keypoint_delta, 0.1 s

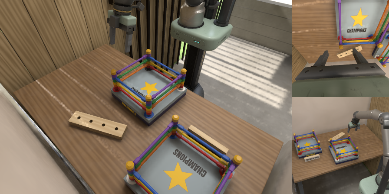R -115 392 640, -18 96 -20, 74 0 -67, 80. Base. Camera 654, -2 74 67, 100 2 0

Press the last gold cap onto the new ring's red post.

R501497502501500502501500502 B500500500
